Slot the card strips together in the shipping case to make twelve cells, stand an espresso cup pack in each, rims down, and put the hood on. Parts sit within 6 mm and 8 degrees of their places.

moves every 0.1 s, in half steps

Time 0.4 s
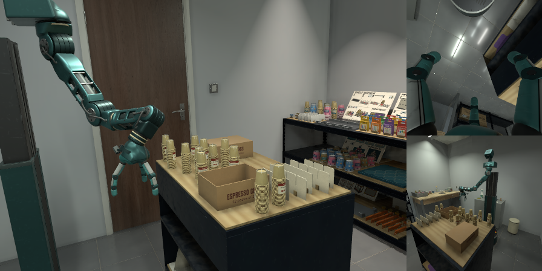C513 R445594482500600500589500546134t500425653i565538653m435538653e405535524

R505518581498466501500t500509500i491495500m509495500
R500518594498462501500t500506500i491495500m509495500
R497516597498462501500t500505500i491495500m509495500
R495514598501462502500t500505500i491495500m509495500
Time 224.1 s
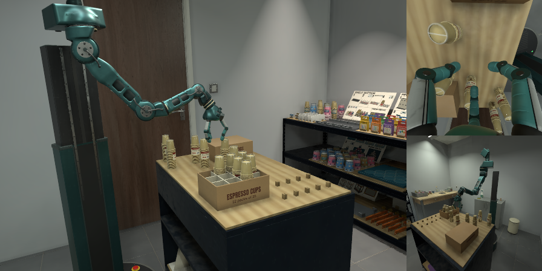C513 R512582599500600500400500507061t500461653i534520652m466519653e435542577

R415498555500486500500
R405500562500484500500
R404498564500484500500
R404498564499486503500
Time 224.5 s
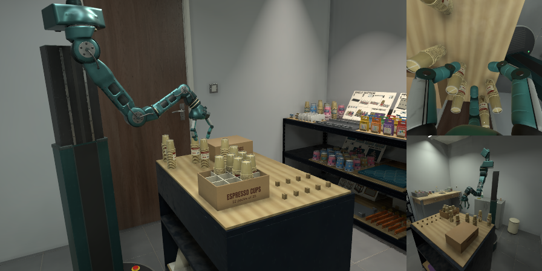C513 R493582611501600500400501497061t500461653i534520652m466519653e422549580

R403498562499486503500
R403500562501484502500
R403500562501484502500
R403498562500484500500
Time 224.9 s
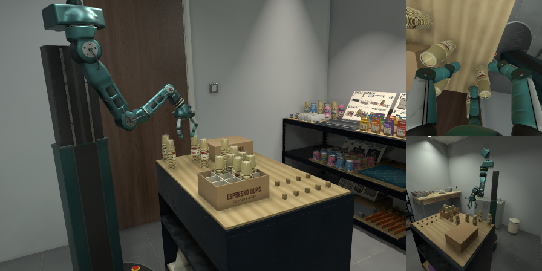C513 R473582625500600500401500486061t500461653i534520652m466519653e412553582

R408498560500484500500
R419500553501486502500
R434502544501490502500
R459508527499494503500
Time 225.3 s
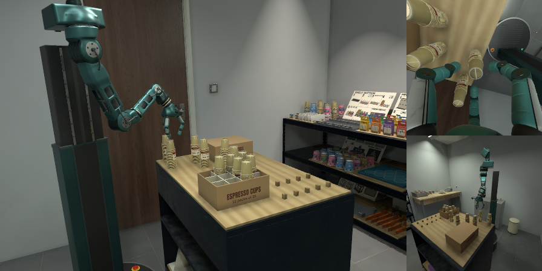C513 R456581636501600500403501476061t500461653i534520652m466519653e404554584

R481516513
R495514504
R498506501
hold
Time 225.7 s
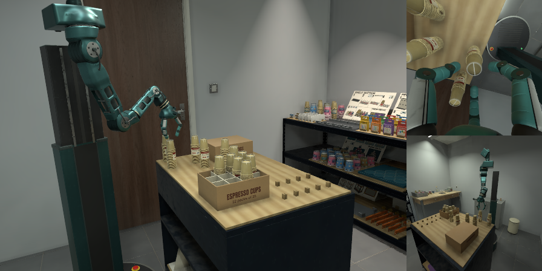C513 R454584638500600500403500475061t500461653i534520652m466519653e403554584

hold
hold
R500518500502498499500t500501500i499500500m502499499
R501536502t500505499i494497499m507496498
R500548500t500503500i498499500m503498500
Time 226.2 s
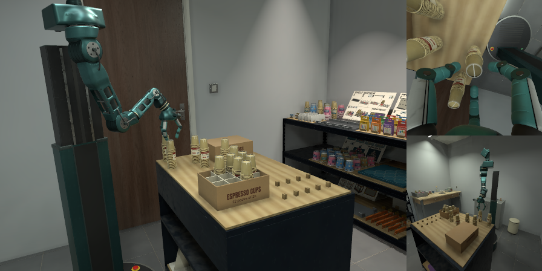C513 R453587638500600500403500474058t500462653i533519652m468518652e402555583

R500548500t500503499i497498499m503498499
R498542501t500508498i491495498m509495498
R498532501t500501500i500500501m499501500
R500518500i502501501
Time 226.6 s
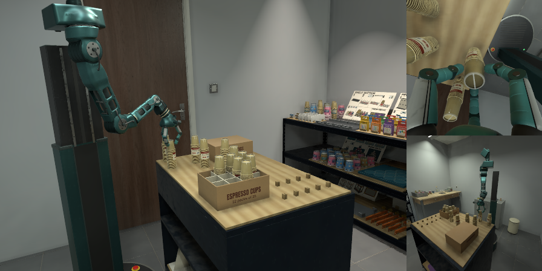C513 R453596638500600500403500474044t500469651i526515651m475514651e401556581

Rt500496501
hold
Rt500502500i497498500m502499500
Rt500504500i496498500m503498500
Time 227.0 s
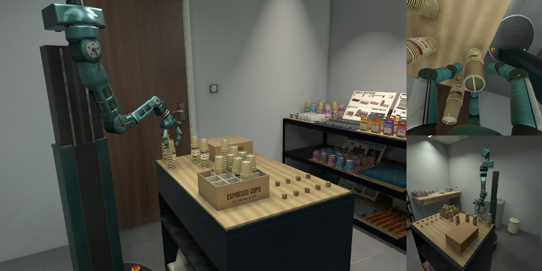C513 R453597638500600501403500474051t500466652i529517652m471517652e400556580

Rt500504500i496498500
Rt500504500i496498500m503498500
Rt500504500i496498500m503498500
Rt500504500i496498500m503498500
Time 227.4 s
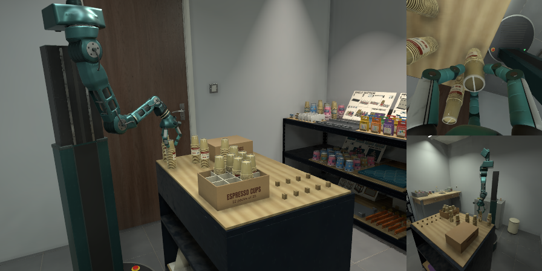C513 R453597638500600501403500474041t500471652i525514653m474515652e400556580

Rt500504500i496498500m503498500
Rt500499500i500500499m503498500
Rt500504498i494496497m505497498
Rt500509496i487493494m511494495
Rt500513496i484491494m514492494
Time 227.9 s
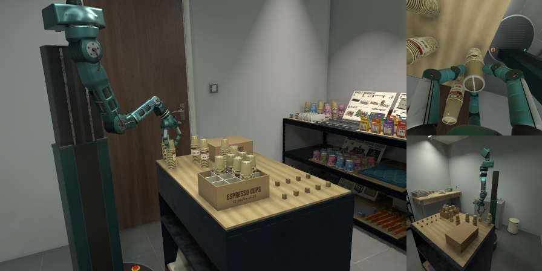C513 R453597638500600501403500474038t500473652i523513652m476514652e400556580

Rt500513495i484490493m515491493
hold
hold
R500476500
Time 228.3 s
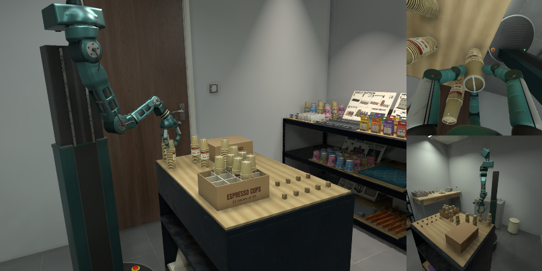C513 R453597638500600500403500474037t500473652i523513652m477514652e400556580

R500450500
R502420499
R504402494
R513396479500504500500
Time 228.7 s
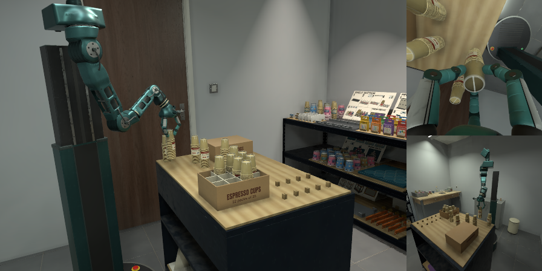C513 R454579637500600501403501474037t500473652i523513652m477514652e403554584

R523404457498508501500
R536430432498516501500
R546458412498522501500
R552482400498526501500
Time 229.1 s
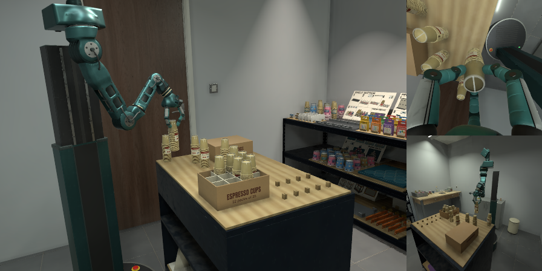C513 R462567622500600501401500487037t500473652i523513652m477514652e409553584

R555494397500526500500
R554500395500524500500
R553502398498524501500
R553500398497524499500
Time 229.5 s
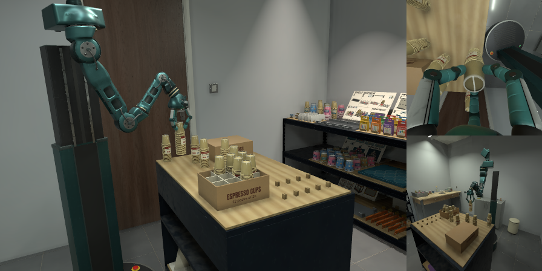C513 R473567601499600501400499505037t500473652i523513652m477514652e413553576

R555500397499524498500
R555500397499524498500
R553500398498524501500
R553500398498522501500
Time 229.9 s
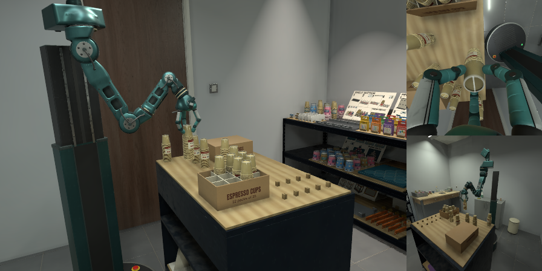C513 R484567579499600501402499522037t500473652i523513652m477514652e419553569

R555500397499524498500
R553500398499524498500
R553500398497524499500
R554498400498524501500
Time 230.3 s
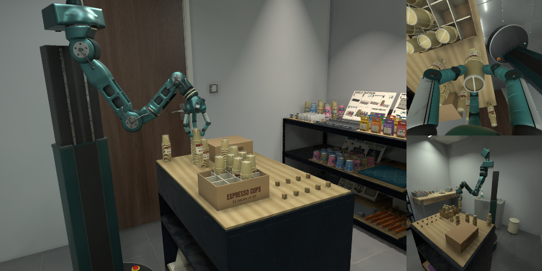C513 R494567560500600501407499536037t500473652i523513652m477514652e426550561

R552500405499522498500
R542504418499520498500
R533508435499516498500
R521514462499510498500
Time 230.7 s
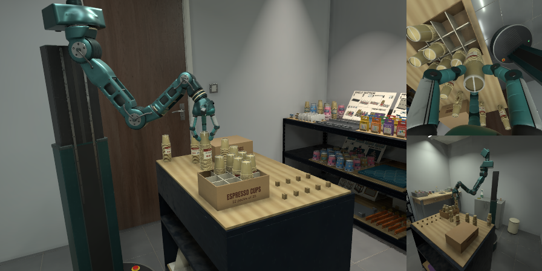C513 R503568542500600501413499550037t500473652i523513652m477514652e432546555

R508518483
R500514496
hold
hold
hold
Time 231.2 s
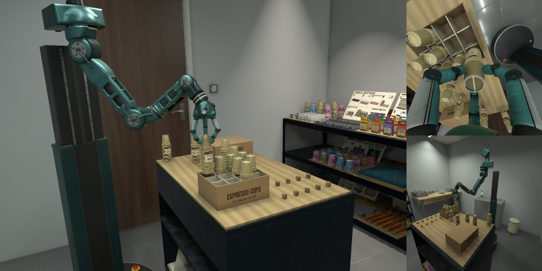C513 R504570541500600501414500551037t500473652i523513652m477514652e432546554

hold
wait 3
R500502500
R500506500
R499506498
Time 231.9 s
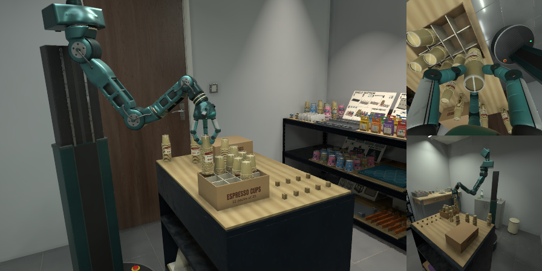C513 R504571541500600501414500550037t500473652i523513652m477514652e432547554

R497506499
R497508499
R498508501
R496508502
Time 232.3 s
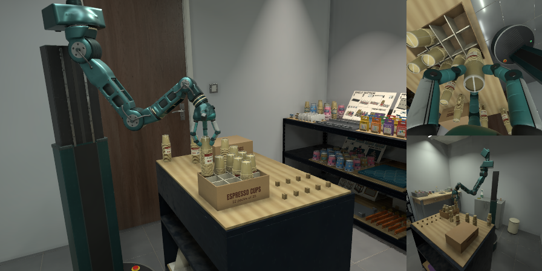C513 R504573541500600501414500550037t500473652i523513652m477514652e431547554

R496508502
R498510501
R500508500
hold
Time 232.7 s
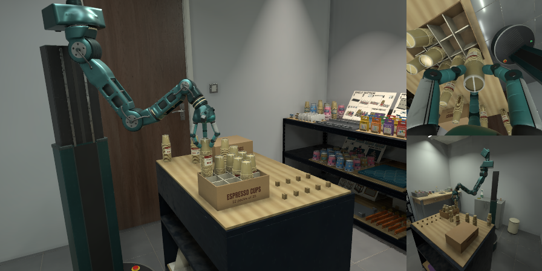C513 R503574541500600501414500550037t500473652i523513652m477514652e430548554

hold
hold
R502522499
R502546499499500503500t500512496i485490493m515491493
R500566500i485490493
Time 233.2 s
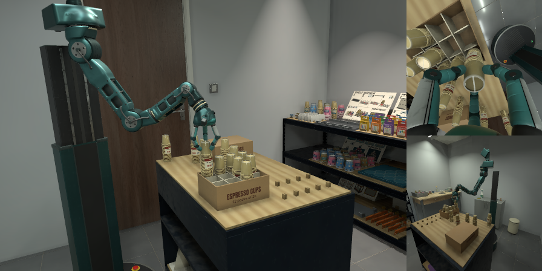C513 R503578541500600501414500550037t500473652i523513652m477514652e429548554

R500572500i485490493
R500564500i485490493
R498552501i485490493
R500536500i485490493
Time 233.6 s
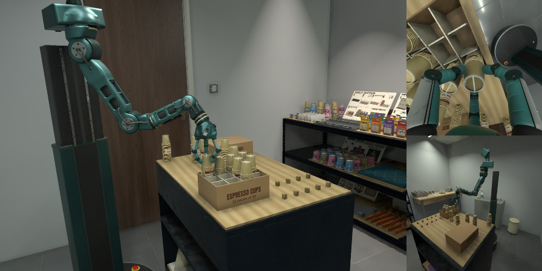C513 R503592541499600500414499550037t500473652i523513652m477513652e425550555

R500526500t500508497i490493496m510494496
R500514500i490493496
Ri490493496
Ri490492496
Ri490492496
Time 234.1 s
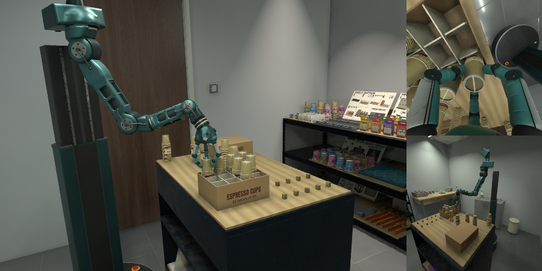C513 R503596541499600500414499550039t500472652i524514652m476514652e424551555

Ri490492496
Ri490492496
Rt500506498i492494497m507495497
Rt500502499i497498499m503498499
Rt500499500i501500500m499500500
Rt500499500i501501500
Rt500498500i502501500m498501500
Rt500498500i502501500m498501500
Rt500495500i504503500m496502500
hold
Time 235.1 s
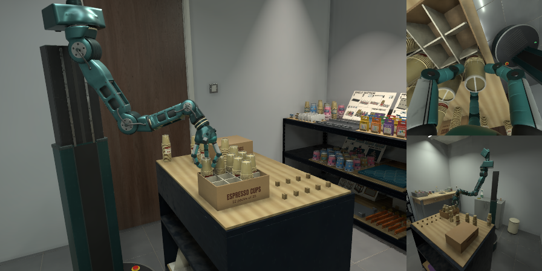C513 R503596541499600500414499550045t500469652i527515652m473515652e424551555

hold
hold
hold
hold
R500478500t500495500i505503500m495503500
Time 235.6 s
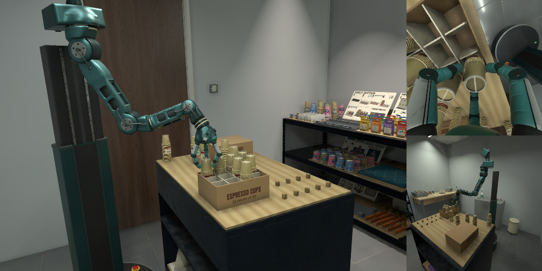C513 R503596541499600500414499550051t500466652i529517653m471517652e424551555

R499454503
R500432515
R499430533t500498500
R499450566500498500500
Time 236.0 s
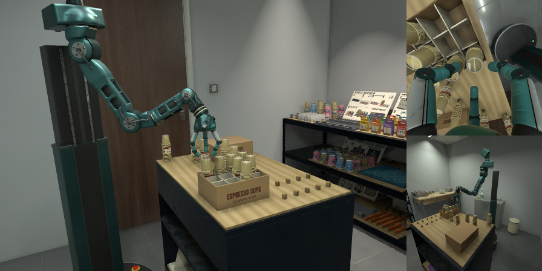C513 R503582545500600500414500550062t500461652i534520653m466519652e427550556

R496478596500496500500
R495496612
R494500614501498502500
R494500616501496502500
